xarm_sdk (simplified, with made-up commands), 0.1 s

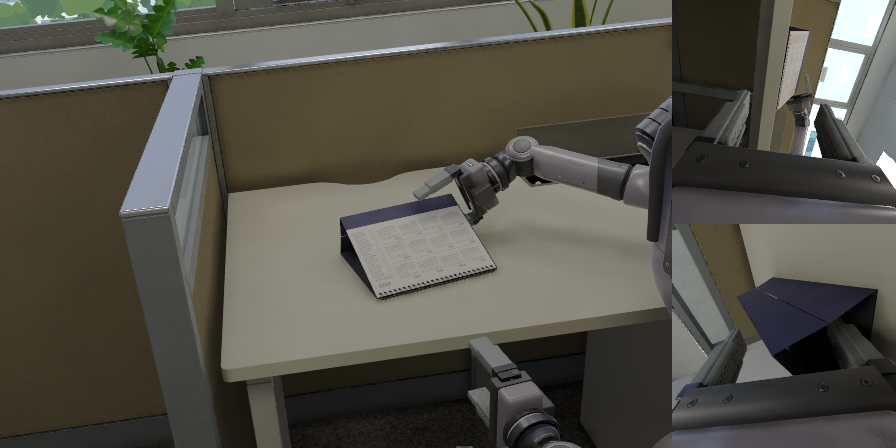R 298 -613 59, 90 16 -40, -39 -6 -92, 93. L 335 -201 7, 15 -99 -1, -1 -1 100, 76. Camera 581 556 618, -8 -90 -43, -99 12 -8
right.set_servo_cartesian([298.2, -612.7, 59.2, -113.4, 0.4, -80.4])
right.set_gripper_position(845)
left.set_servo_cartesian([335.0, -201.4, 6.8, 90.5, -0.7, 8.5])
left.set_gripper_position(683)

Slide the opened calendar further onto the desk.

right.set_servo_cartesian([280.6, -655.3, 57.2, -113.8, 0.1, -81.4])
right.set_gripper_position(850)
left.set_servo_cartesian([335.1, -201.8, 6.6, 90.5, -0.7, 8.5])
